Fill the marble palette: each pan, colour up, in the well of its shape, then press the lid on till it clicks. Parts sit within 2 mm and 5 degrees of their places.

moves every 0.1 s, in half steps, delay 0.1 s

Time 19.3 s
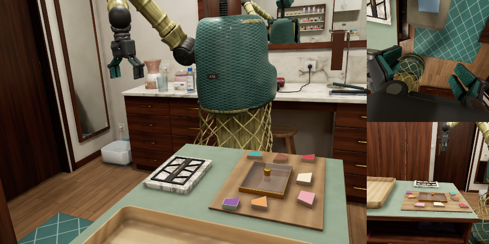C517 R442540552500600500416500555112e425428658

hold
B502500504
B506500515
B512500530
R502502493 B518501544
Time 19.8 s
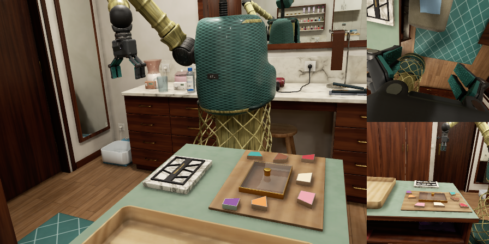C517 R444540548500600499415501552112e425428655

B523501556
B527502564
R503500498 B529502571
B532502574
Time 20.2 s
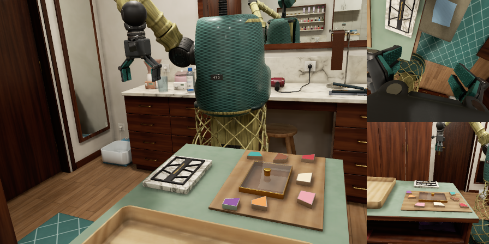C517 R464538521500600499407500536112e424428625

B531502571
B529502568
B524501559
B519501547
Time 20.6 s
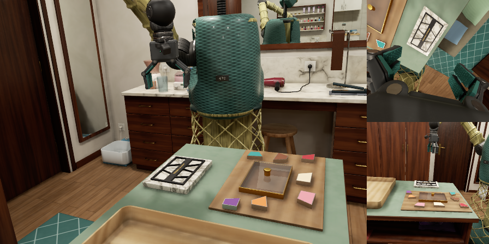C517 R492541488501600501401501515112e434430573

R505494506 B514500535
R486506495 B508500520
hold
R488496511
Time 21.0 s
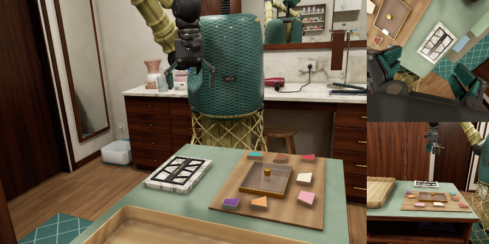C517 R503541479500600501400500508112e438430562

hold
hold
hold
hold
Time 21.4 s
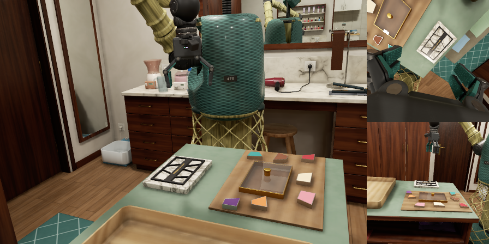C517 R501540482501600500400501508112e435430564

hold
hold
hold
hold
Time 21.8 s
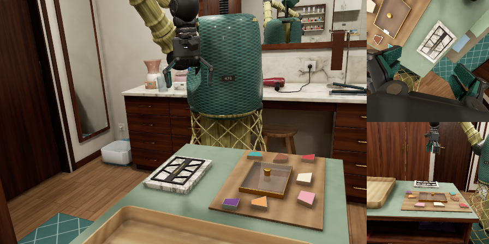C517 R503540481500600500400500508112e438430562

R489510506500504500500
R483520511500512500500
R480540513499524498500
R481556512499536498500
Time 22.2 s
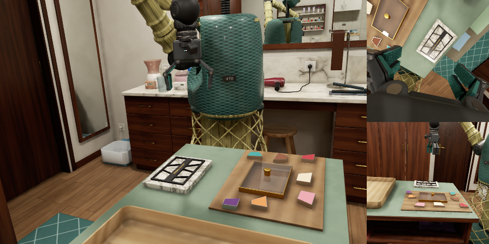C517 R501543482500600500401500514112e438429562

R486572511500546500500e527476512
R489578506501554502500e531476511
R488576507503552500500
R484564509500546500500
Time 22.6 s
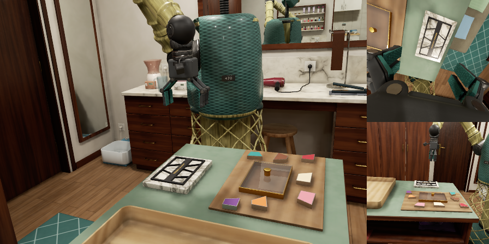C517 R498558485500600500412500548112e444428559

R484550509500534500500
R489540506500522500500
R494528499500514500500
R500520497500508500500
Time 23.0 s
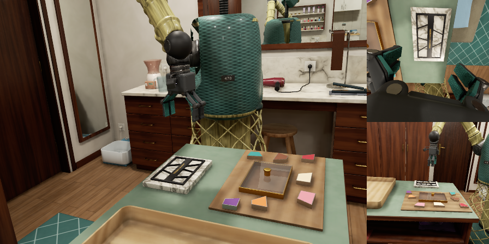C517 R495568487500600501426500568112e452428554

hold
R499504498
hold
hold
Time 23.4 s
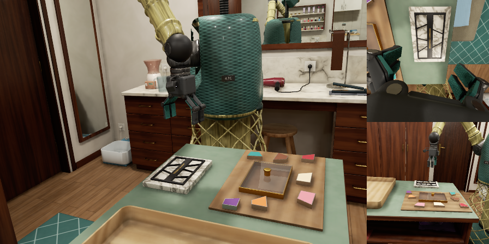C517 R496569487500600500427500569112e452428554

hold
hold
hold
R499504496
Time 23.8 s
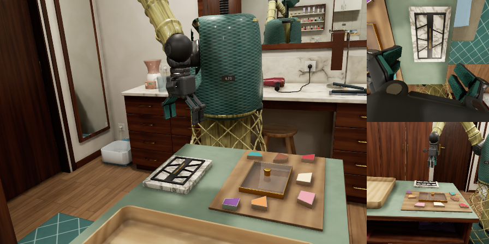C517 R496569487500600500427500568112e452428554

hold
R499504496
hold
hold
R508498497
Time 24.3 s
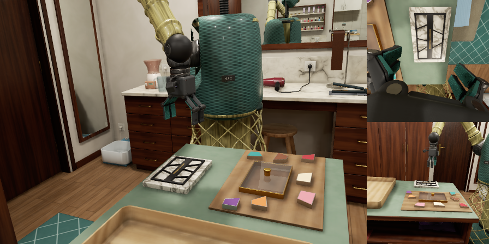C517 R496570487500600500427500568112e452428553

R518492497e507474535
R534482499500498500500e512470536
R552472498500494500500e521464537
R569460498500486500500e526462538
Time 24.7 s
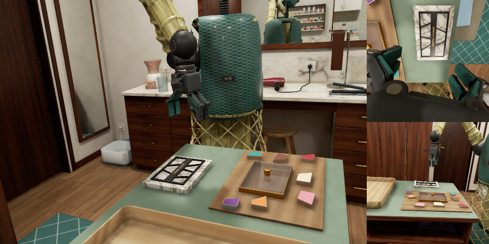C517 R501566487500600500426500568112e454427554

R582452498500480500500e526464538
R592448498500472500500e525468536
R597446499500468500500e523472533
R596444500502466499500
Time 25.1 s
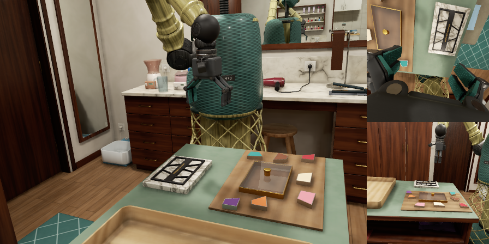C517 R519555488499600500416500554112e460424555

R593446500502466499500
R586452497502470499500
R579456498500474497500e518478524
R566462497500480497500e514480525
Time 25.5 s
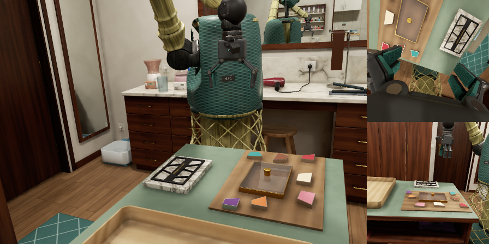C517 R541542488500600500405500531112e468422554

R553468497500488500500e515480526
R542478498500494500500e513480527
R532484499e510478530
R520490497502498499500e506478531
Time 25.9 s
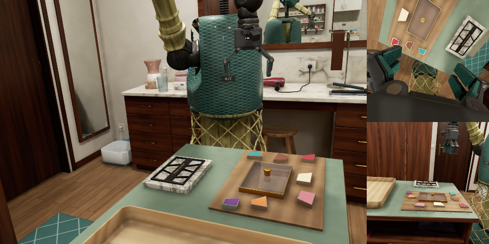C517 R550536489499600500403500525112e472422553

R512496496
R505500496
hold
hold
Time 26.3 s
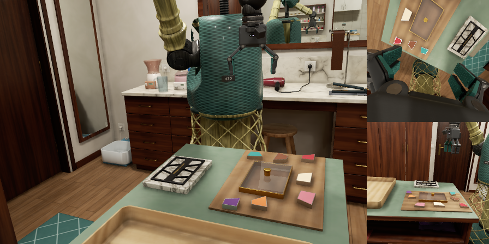C517 R553535489500600500403500524112e474422553

hold
hold
R498504497
hold
R498502497
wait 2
R500508497
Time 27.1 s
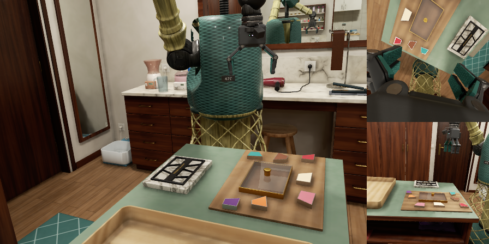C517 R552535489500600500403500524112e473422553

R500514500500500500497
R502528503500496500500
R504542505499490498486
R504560509500478500500
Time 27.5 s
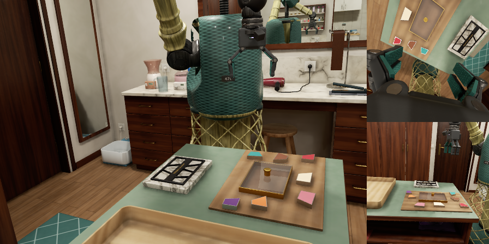C517 R553538489500600500403500523109e474422552

R505572514502464499481e490508490
R508580514502450499500e483518478
R507582515500440500477e483524475
R507578515499434498500e485524477
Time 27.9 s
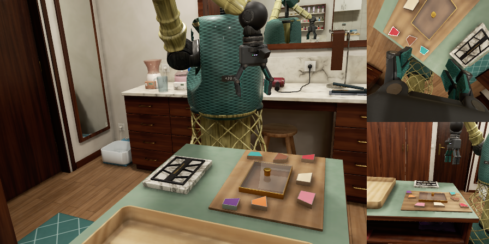C517 R554552492500600500400500498081e473428544

R507574515499430498488e483526475
R505572514500430500500e485528474
R505574514500430500500e489532473
R507574512500432500500e493532475
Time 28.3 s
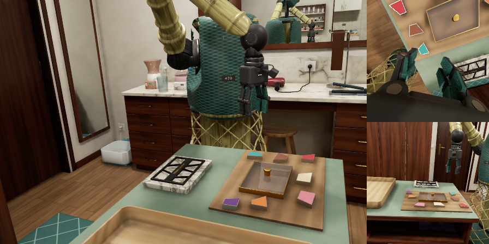C517 R555568496500600500414500449058e470439533

R507574512500434500500
R507574512502440499500
R506572511502446499500
R504564509500460500500e511516484
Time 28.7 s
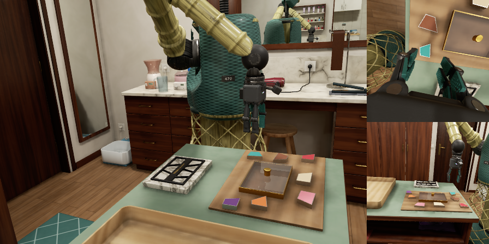C517 R557584499500600500449500414058e470451524

R503554508499472498500
R501542504499484498500
R497530502
R496518501500498500500
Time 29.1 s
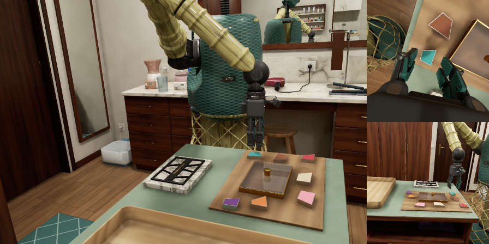C517 R558595500500600500470500405058e472458518

R494508502
R494504502
hold
R491498502
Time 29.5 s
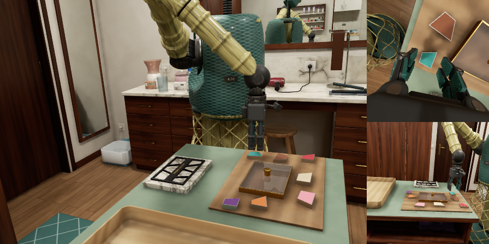C517 R559598500499600500471500404058e471458518

hold
hold
hold
R488500504
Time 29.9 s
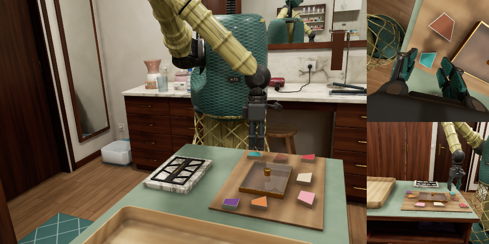C517 R559598500500600500471500404058e469457520

R486500505
R490500503
R493502500
hold
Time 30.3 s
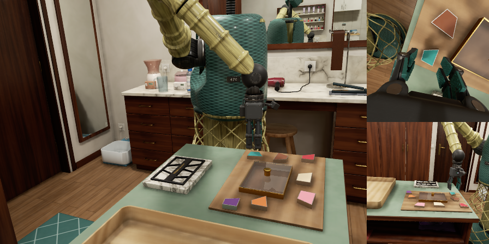C517 R557597502500600500471500404058e468456521

hold
R499504496
hold
R499508496
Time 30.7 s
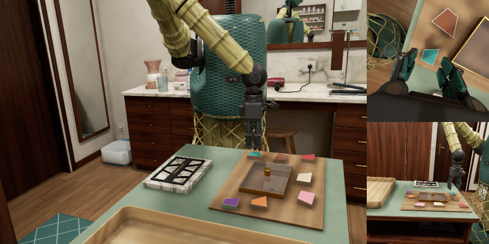C517 R557597502500600500471500404058e468456521

R500522493
R500534490e551518474
R500538493499502498500e551520474
R499534496
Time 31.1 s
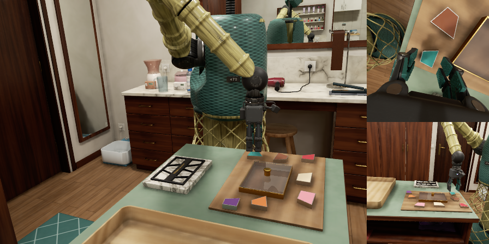C517 R557601501500600500471500404058e469458519

R497526500500500500500
R494518499
R494512499
R494506499
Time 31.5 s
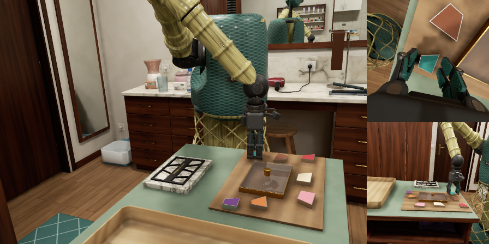C517 R558607500500600500470500405058e472461516

hold
R496502498500500500465
hold
hold
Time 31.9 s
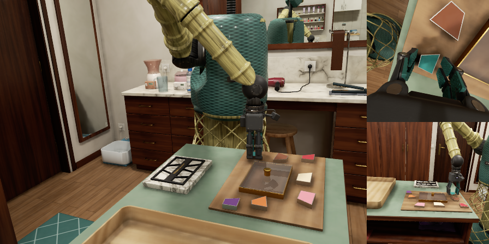C517 R557607501500600500470500405046e472461516

hold
hold
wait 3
R500504497
R504506495
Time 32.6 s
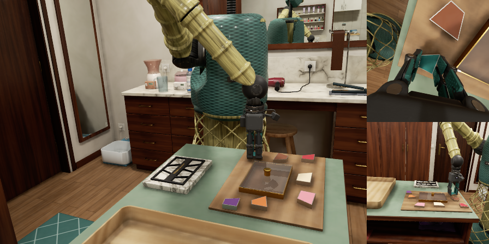C517 R557607501500600500470500405038e472461516

R505506494
hold
hold
hold
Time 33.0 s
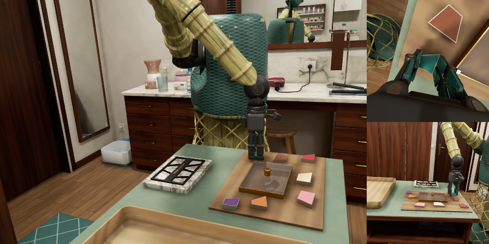C517 R559607500500600500470500405038e472461516

R496500498
R495494496
R489480496500504500500
R480468493500510500500
R463458485500520500500e501476514
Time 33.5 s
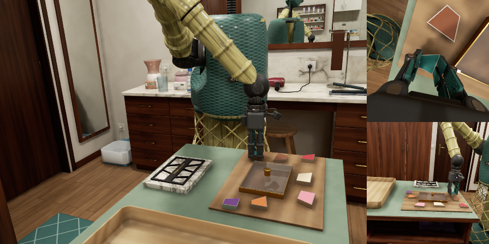C517 R558605499500600500469500405038e471460517

R449454476500532500500e490472520
R433460468500548500500e488470524
R422468464500560500500e494470525
R417480463500566500500e501472522
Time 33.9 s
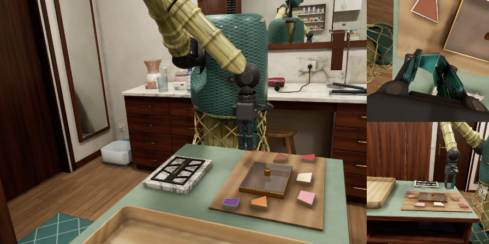C517 R548595495500600500447500415038e460454524

R415488461501570502500e511472517
R417498460501570502500e518474514
R418502459501570502500e523476510
R421504459501570502500e524476509
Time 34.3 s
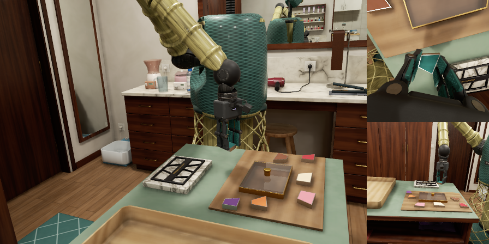C517 R530591488501600500412501452038e452450531

R422504457500570503500e524476509
R422510457500568503500
R424514457500566500500
R432518457500558500500
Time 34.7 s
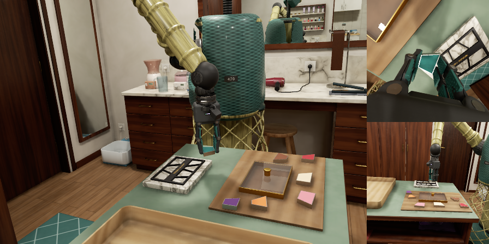C517 R512591480501600500400501503038e449448534

R441522459501548502500e510486507
R455528464502534503500e503488508
R468532471501522504500e502486509
R475528484500514503500e503484513
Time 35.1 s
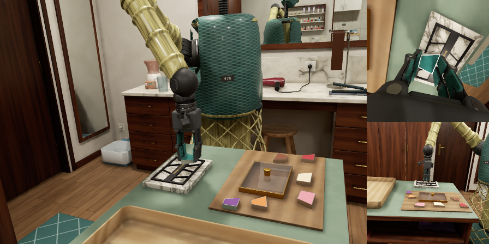C517 R498595473501600500408501538038e449451532

R481522495e502480516
R486514498499502498500
R492508499
R494506499
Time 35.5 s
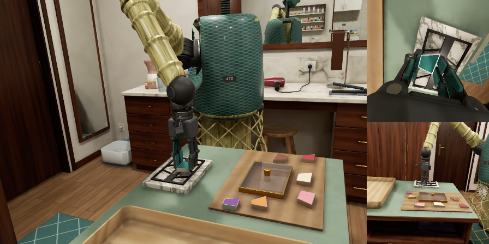C517 R495600471500600500410500544038e448453530

hold
hold
hold
hold
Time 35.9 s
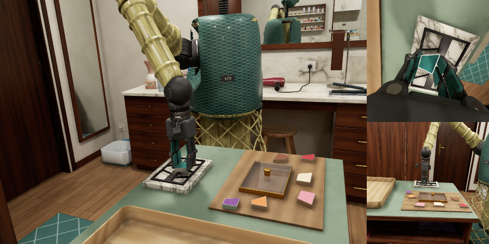C517 R494600471500600500410501544038e448453530

hold
R498504497
R499508496
R501514494
